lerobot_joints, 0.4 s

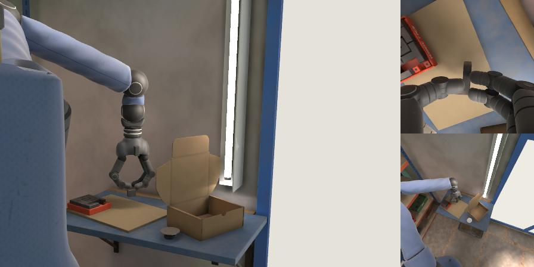R joints 114 4 108 108 64 17 -101, 558 -706 75, 0 0 -100, -18 -98 0, 6, tips 0 -16 159, 15 12 160, -15 12 160. Torso joints 520. Base. Camera -735 -10 516, 79 -59 -17, -60 -80 3
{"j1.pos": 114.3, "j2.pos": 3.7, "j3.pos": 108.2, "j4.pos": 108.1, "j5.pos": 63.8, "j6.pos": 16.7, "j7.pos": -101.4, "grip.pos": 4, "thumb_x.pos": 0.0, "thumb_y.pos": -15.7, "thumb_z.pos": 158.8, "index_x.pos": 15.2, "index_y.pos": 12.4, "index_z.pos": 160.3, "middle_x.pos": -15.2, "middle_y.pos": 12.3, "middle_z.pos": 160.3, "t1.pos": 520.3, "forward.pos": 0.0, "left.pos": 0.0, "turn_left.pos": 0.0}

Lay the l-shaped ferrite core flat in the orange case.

{"j1.pos": 117.7, "j2.pos": 2.8, "j3.pos": 112.3, "j4.pos": 109.7, "j5.pos": 58.3, "j6.pos": 18.4, "j7.pos": -64.7, "grip.pos": 0, "thumb_x.pos": 0.0, "thumb_y.pos": -8.9, "thumb_z.pos": 155.0, "index_x.pos": 15.2, "index_y.pos": 6.2, "index_z.pos": 157.0, "middle_x.pos": -15.2, "middle_y.pos": 6.5, "middle_z.pos": 157.7, "t1.pos": 521.0, "forward.pos": 0.0, "left.pos": 0.0, "turn_left.pos": 0.0}
